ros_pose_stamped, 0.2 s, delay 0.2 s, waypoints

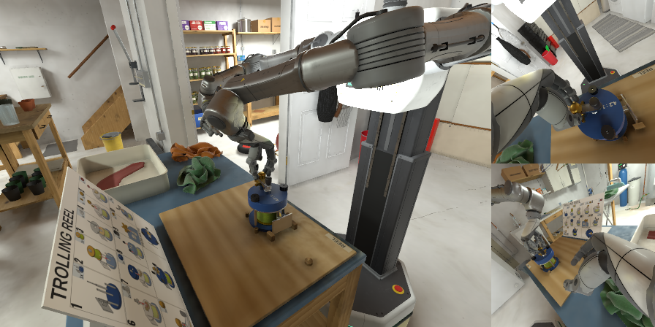R 537 -301 212, -41 71 -57, 87 50 0, 21, tips 14 25 134, 17 77 135, 7 47 80, -11 44 71. L 543 12 166, 0 1 -100, 97 25 0, 26, tips 15 -29 133, 26 -71 135, 6 -72 135, -10 -45 63. Base. Camera 852 558 498, -39 -82 -43, -89 44 -4
right_pose: {position: {x: 0.5370, y: -0.3005, z: 0.2124}, orientation: {x: -0.444, y: -0.767, z: -0.231, w: 0.401}}
right_gripper: {position: 0.0209}
right_thumb: {thumb_x: 0.0143, thumb_y: 0.0245, thumb_z: 0.1342}
right_index: {index_x: 0.0166, index_y: 0.0766, index_z: 0.1353}
right_middle: {middle_x: 0.0066, middle_y: 0.0466, middle_z: 0.0801}
right_ring: {ring_x: -0.0108, ring_y: 0.0439, ring_z: 0.0713}
left_pose: {position: {x: 0.5428, y: 0.0120, z: 0.1665}, orientation: {x: -0.612, y: -0.790, z: -0.006, w: 0.003}}
left_gripper: {position: 0.0259}
left_thumb: {thumb_x: 0.0151, thumb_y: -0.0293, thumb_z: 0.1335}
left_index: {index_x: 0.0257, index_y: -0.0711, index_z: 0.1347}
left_middle: {middle_x: 0.0065, middle_y: -0.0717, middle_z: 0.1353}
left_ring: {ring_x: -0.0105, ring_y: -0.0446, ring_z: 0.0629}
base: {forward: 0.0000, left: 0.0000, turn_left: 0.000}

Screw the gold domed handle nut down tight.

right_pose: {position: {x: 0.5370, y: -0.3005, z: 0.2131}, orientation: {x: -0.447, y: -0.763, z: -0.231, w: 0.406}}
right_gripper: {position: 0.0199}
right_thumb: {thumb_x: 0.0147, thumb_y: 0.0247, thumb_z: 0.1342}
right_index: {index_x: 0.0161, index_y: 0.0768, index_z: 0.1352}
right_middle: {middle_x: 0.0066, middle_y: 0.0468, middle_z: 0.0804}
right_ring: {ring_x: -0.0108, ring_y: 0.0440, ring_z: 0.0710}
left_pose: {position: {x: 0.5422, y: 0.0129, z: 0.1679}, orientation: {x: -0.343, y: -0.939, z: -0.001, w: 0.004}}
left_gripper: {position: 0.0173}
left_thumb: {thumb_x: 0.0162, thumb_y: -0.0344, thumb_z: 0.1345}
left_index: {index_x: 0.0257, index_y: -0.0663, index_z: 0.1357}
left_middle: {middle_x: 0.0065, middle_y: -0.0660, middle_z: 0.1354}
left_ring: {ring_x: -0.0105, ring_y: -0.0436, ring_z: 0.0718}
base: {forward: -0.0003, left: 0.0000, turn_left: 0.000}
